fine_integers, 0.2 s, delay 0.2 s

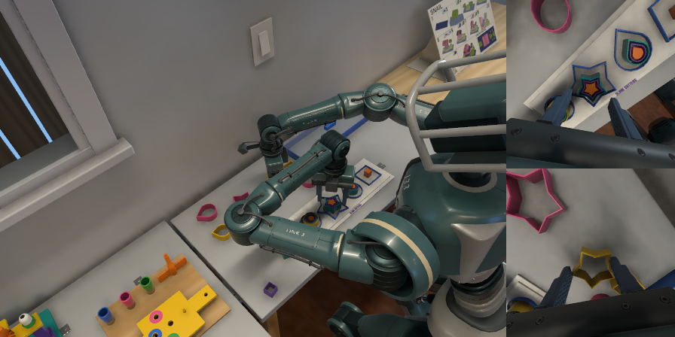R 513 113 42, 0 0 -100, 84 -55 0, 61. L 323 63 63, -1 0 -100, -82 -57 1, 59. Base. Camera -140 649 963, 57 -40 -71, -66 -75 -10
51344,11311,4249,-27633,-14934,44,6111,32334,6252,6317,27773,-14540,-92,5905,0,0,0

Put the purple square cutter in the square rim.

45701,9762,7943,-27778,-14682,12,5779,30618,14693,7637,26895,-16090,-39,4005,-14,-2,0
